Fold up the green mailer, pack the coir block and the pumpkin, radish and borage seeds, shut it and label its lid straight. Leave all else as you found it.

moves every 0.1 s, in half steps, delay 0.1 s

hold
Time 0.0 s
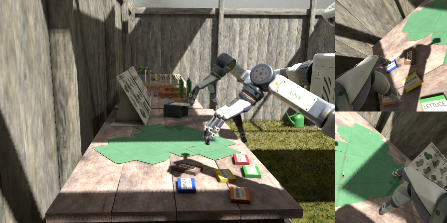C512 R545572616500600500400500496096t515488623i521606624m504606625r487607622l472604602e620553677 L547576482500600500600500504096t515512623i521394624m504394625r487393622l472396602e626560428

E508499
E524497
E538495
E538495
hold
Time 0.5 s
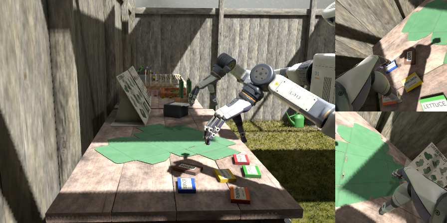C512 R545572616500600500400500496096t515488623i521606624m504606625r487607622l472604602e620553677 L547576482500600500600500504096t515512623i521394624m504394625r487393622l472396602e626560428

hold
hold
hold
hold
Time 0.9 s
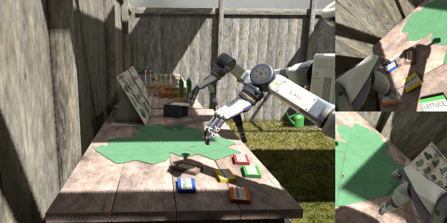C512 R545572616500600500400500496096t515488623i521606624m504606625r487607622l472604602e620553677 L547576482500600500600500504096t515512623i521394624m504394625r487393622l472396602e626560428

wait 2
R500496500 L500496500
R500484500e500484500 L500484500e500484500
R500466500e500466500 L500466500e500466500
R500450500e500454500 L500450500e500454500
R502444500e498450500 L502444500e498450500
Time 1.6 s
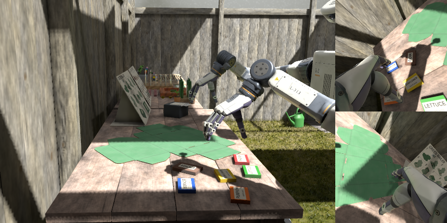C512 R545568616500600500400500496096t515488623i521606624m504606625r487607622l472604602e620549677 L547572482500600500600500504096t515512623i521394624m504394625r487393622l472396602e625557428

R500448500e498452500 L500448500e498452500
R500454500e498456500 L500454500e498456500
R500462500e500462500 L500464500e500462500
R500466500e502464500 L500466500e502464500
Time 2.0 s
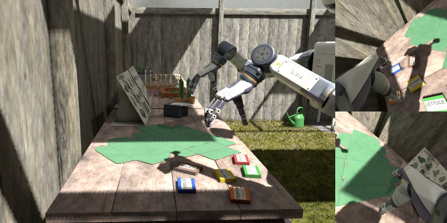C512 R545557616500600500400500496096t515488623i521606624m504606625r487607622l472604602e620540677 L547561482500600500600500504096t515512623i521394624m504394625r487393622l472396602e625547428

R500476500e504466500 L500476500e504466500
hold
hold
hold
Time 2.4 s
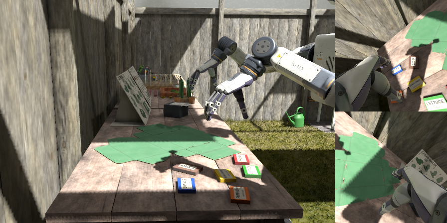C512 R545553616500600500400500496096t515488623i521606624m504606625r487607622l472604602e620533677 L547557482500600500600500504096t515512623i521394624m504394625r487393622l472396602e626540428

hold
hold
hold
B500494505
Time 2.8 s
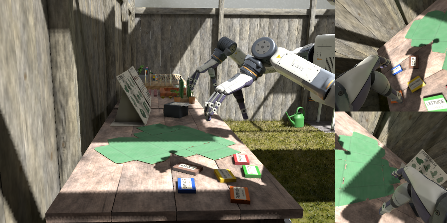C512 R545553616500600500400500496096t515488623i521606624m504606625r487607622l472604602e620534677 L547557482500600500600500504096t515512623i521394624m504394625r487393622l472396602e626541428

B500482515
B500466528
B499452539
B498443547
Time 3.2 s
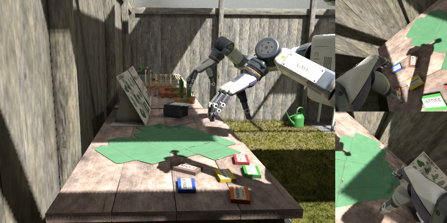C512 R541553617500600500400500490096t515488623i521606624m504606625r487607622l472604602e615534681 L550558483500600500600500509096t515512623i521394624m504394625r487393622l472396602e630541433

B496440550
B493441550
B492446546
B492456537
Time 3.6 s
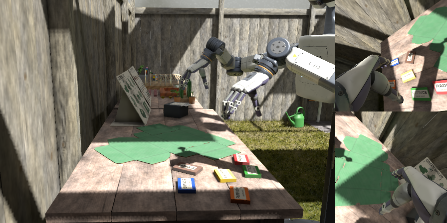C512 R534553621500600500403500476096t515488623i521606624m504606625r487607622l472604602e598534694 L562557490500600500597500524096t515512623i521394624m504394625r487393622l472396602e648541450

B493469526
B497485513
hold
hold
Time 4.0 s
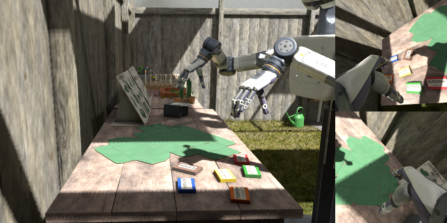C512 R531553623500600500405500470096t515488623i521606624m504606625r487607622l472604602e588534701 L568557495500600500595500530096t515512623i521394624m504394625r487393622l472396602e658541462

hold
hold
hold
hold
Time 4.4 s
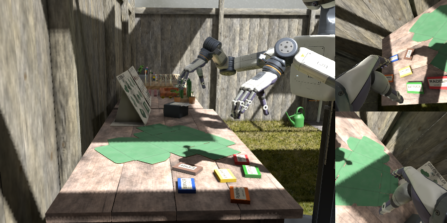C512 R531553622500600500405500470096t515488623i521606624m504606625r487607622l472604602e588534701 L568557494500600500595500530096t515512623i521394624m504394625r487393622l472396602e658541462

hold
hold
hold
hold
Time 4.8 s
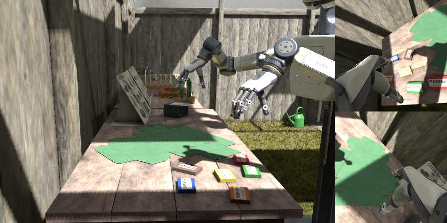C512 R531553622500600500405500470096t515488623i521606624m504606625r487607622l472604602e588534701 L568557494500600500595500530096t515512623i521394624m504394625r487393622l472396602e658541462

hold
R501502496498500499500
R505504489495500496500
R510508480490500491500
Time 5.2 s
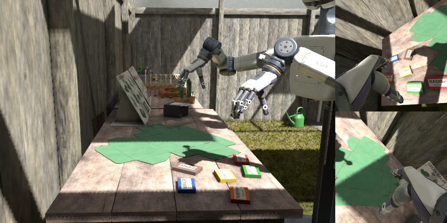C512 R531554622500600499405500470096t515488623i521606624m504606625r487607622l472604602e588534701 L568557494500600500595500530096t515512623i521394624m504394625r487393622l472396602e658541462

R515512471483500486500e500502500
R522514463478500483500e500498500
R528514456473500479500
R533512448469502473500e499504497
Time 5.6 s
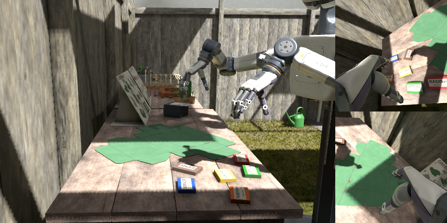C512 R535556615510599487405506470096t515488623i521606624m504606625r487607622l472604602e588534700 L568557494500600500595500530096t515512623i521394624m504394625r487393622l472396602e658541462

R540510439465504466500e498500499
R546504433460506460500e497500497
R549500430456508455500e497504495
R552494428454512448500e499508496
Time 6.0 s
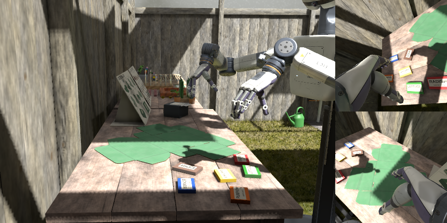C512 R545557601533587462407522469096t515488623i521606624m504606625r487607622l472604602e587535700 L568557494500600500595500530096t515512623i521394624m504394625r487393622l472396602e658541462

R549482430451516441500e499508496
R547472431451520434500e499508496
R540462433450524426500e497506495
R528454438450528417500e497508495
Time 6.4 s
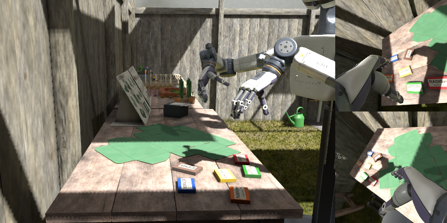C512 R556551586556549433419549468096t515488623i521606624m504606625r487607622l472604602e587536698 L568557494500600500595500530096t515512623i521394624m504394625r487393622l472396602e658541462

R514448443452532412500e498510493
R498444451454534406500e498510493
R478448462456536400500e498510493
R459456470458538393500e498510493
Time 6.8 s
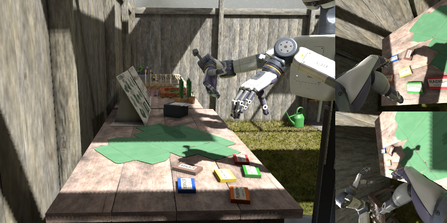C512 R558539574550487414453579461096t515488623i521606624m504606625r487607622l472604602e586538697 L568557494500600500595500530096t515512623i521394624m504394625r487393622l472396602e658541462

R441466480463538390500e498508493
R429480486465540384500e499512491
R419498491465542378500e497514489
R413516496465542370500e495512488
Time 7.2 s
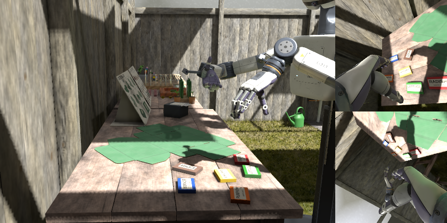C512 R543531570495445417507583444096t515488623i521606624m504606625r487607622l472604602e586540695 L568557494500600500595500530096t515512623i521394624m504394625r487393622l472396602e658541462

R415536498467542364500
R424554501466542361500
R434564509465542363500
R443566522465544372500
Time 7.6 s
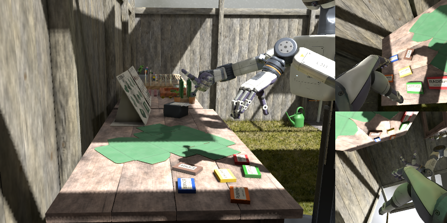C512 R523540571426468441547536420096t515488623i521606624m504606625r487607622l472604602e585542692 L568557494500600500595500530096t515512623i521394624m504394625r487393622l472396602e658541462

R446554538468546381500
R452540552468550389500
R459520565470550401500e503488511
R472510569472550409500e506490514
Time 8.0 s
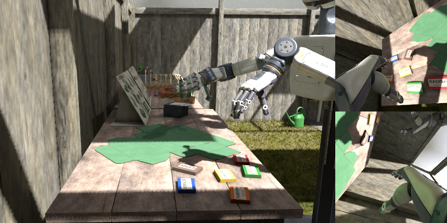C512 R512552580409529471524482405096t515488623i521606624m504606625r487607622l472604602e584542691 L568557494500600500595500530096t515512623i521394624m504394625r487393622l472396602e658541462

R485504569473546418500
R499500563475542425500
R510500555478536430500
R521498546480532437500
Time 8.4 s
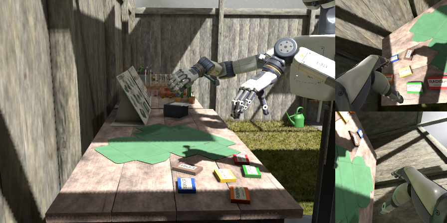C512 R511555594433573487478463410096t515488623i521606624m504606625r487607622l472604602e585539695 L568557494500600500595500530096t515512623i521394624m504394625r487393622l472396602e658541462

R528496538484528443500
R532494533487526448500e505492510
R531494527490522453500e504496508
R531496522491518462500
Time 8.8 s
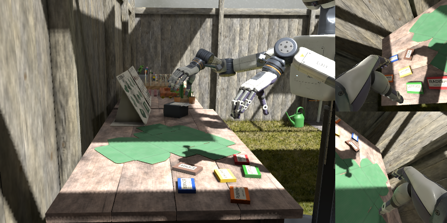C512 R518555602463592488447469421096t515488623i521606624m504606625r487607622l472604602e586536698 L568557494500600500595500530096t515512623i521394624m504394625r487393622l472396602e658541462

R526494519493514468500
R522494515495510475500
R518494510495506482500
R511496505497504489500
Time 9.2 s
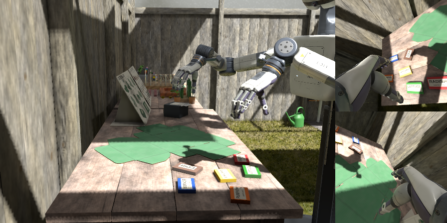C512 R523554605481597486435477427096t515488623i521606624m504606625r487607622l472604602e587534699 L568557494500600500595500530096t515512623i521394624m504394625r487393622l472396602e658541462

R506498502500502494500
hold
hold
hold
R480508504496506507500 L499510525501514503500
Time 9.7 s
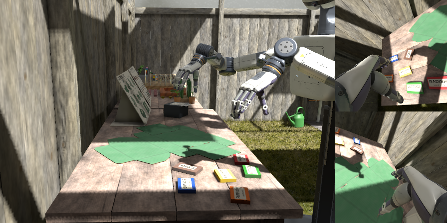C512 R525554606486598485433480429096t515488623i521606624m504606625r487607622l472604602e587534700 L568557494500600500595500530096t515512623i521394624m504394625r487393622l472396602e658541462

R457518510492514512500 L496520551501530504500
R433532514489518515500 L493534582502538507500
R417538518489518515500 L492540600502540507500
R408542519491518516500 L491546610502540507500
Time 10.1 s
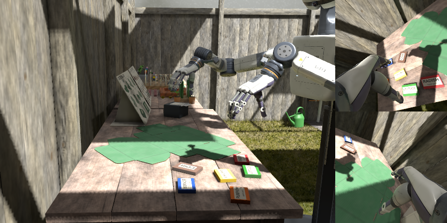C512 R519556607480597483430474434096t515488623i521606624m504606625r487607622l472604602e588536700 L567560500498600500598502517096t515512623i521394624m504394625r487393622l472396602e658543463

R408542519491518516500 L491544610502538507500
R409542517490518518500 L493544611504538508500
R409540517490518518500 L493544611504538508500
R406540519490518518500 L491546610501538509500
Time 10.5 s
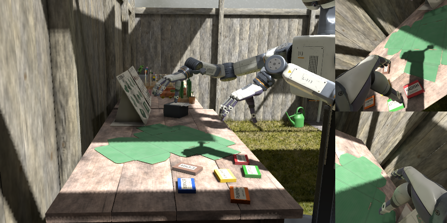C512 R498565611466592479426460446096t515488623i521606624m504606625r487607622l472604602e587543695 L565570525493600504599507487096t515512623i521394624m504394625r487393622l472396602e652551469

R406542519491518516500 L491544610501538509500e465530537
R407542517490518518500 L491544610502538507500
R407542517488518517500 L491544610502538507500
R409546517488518517500 L491546608504538508500
